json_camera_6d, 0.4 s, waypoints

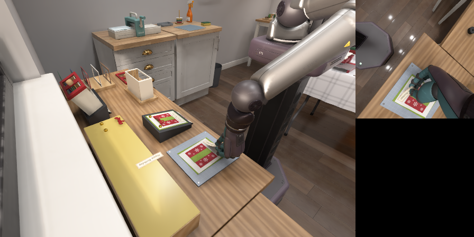R 141 93 619, -42 24 88, 43 90 -4, 0, tips 15 40 124, 23 52 125, 7 52 124, -10 43 56, -22 42 51. Base. Camera 486, 0 -80 -60
{"arm": {"position": [0.141, 0.093, 0.619], "rotation": [0.801, -0.361, 0.478, 0.430, 0.902, -0.039], "gripper": 0.000, "thumb": [0.015, 0.040, 0.124], "index": [0.023, 0.052, 0.125], "middle": [0.007, 0.052, 0.124], "ring": [-0.010, 0.043, 0.056], "little": [-0.022, 0.042, 0.051]}, "base": [0.000, 0.000, 0.000]}

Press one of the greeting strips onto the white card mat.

{"arm": {"position": [0.142, 0.101, 0.625], "rotation": [0.804, -0.361, 0.473, 0.524, 0.806, -0.275], "gripper": 0.000, "thumb": [0.015, 0.049, 0.121], "index": [0.022, 0.047, 0.123], "middle": [0.006, 0.048, 0.123], "ring": [-0.010, 0.042, 0.056], "little": [-0.021, 0.041, 0.052]}, "base": [0.000, 0.000, 0.000]}
